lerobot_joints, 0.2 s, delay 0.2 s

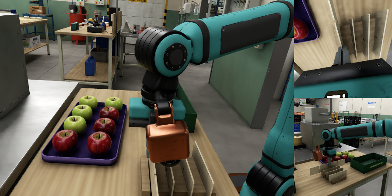R joints -28 -3 105 0 78 -65, 560 269 940, 0 0 -100, -100 -6 0, 2. Camera 591 675 1238, -2 -92 -39, -100 -1 8
{"j1.pos": -28.3, "j2.pos": -2.5, "j3.pos": 104.6, "j4.pos": 0.1, "j5.pos": 77.8, "j6.pos": -64.9, "grip.pos": 2}

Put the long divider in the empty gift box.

{"j1.pos": -24.6, "j2.pos": -5.4, "j3.pos": 99.9, "j4.pos": 0.1, "j5.pos": 85.5, "j6.pos": -68.6, "grip.pos": 0}
